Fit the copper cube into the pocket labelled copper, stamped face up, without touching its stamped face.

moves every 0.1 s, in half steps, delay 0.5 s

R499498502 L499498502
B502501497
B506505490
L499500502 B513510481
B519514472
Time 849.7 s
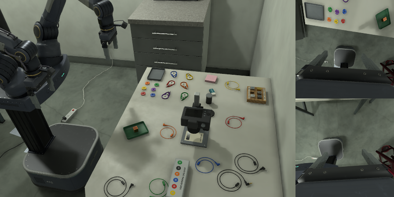C540 R372672468500600500477500403110e305574479 L439664541500600500477500403110e385585594

B525518463
B531522455
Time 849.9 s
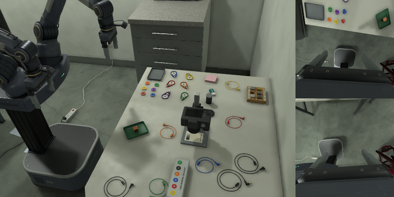C540 R372672467500600500476500403110e305574479 L439663540500600500476500403110e385585594

B537526445
B541528440
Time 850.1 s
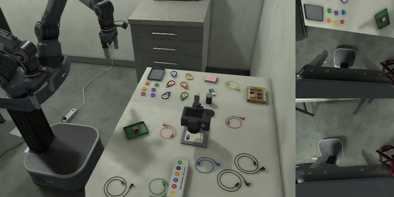C540 R372672467500600500474500403110e306574481 L441663538500600500474500403110e389585593

B545530434
B549533428
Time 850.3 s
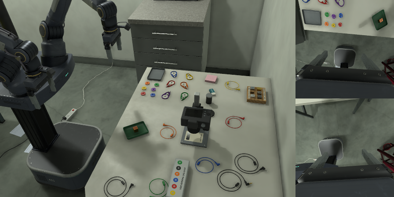C540 R373672466500600500469500405110e308574484 L446664534500600500469500405110e397585591

B551534426
B554536422
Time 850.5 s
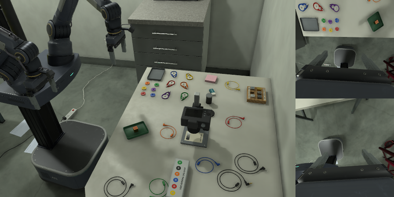C540 R374672465500600500461500408110e311574488 L453664526500600500461500408110e408585587

B554536422
B556537419
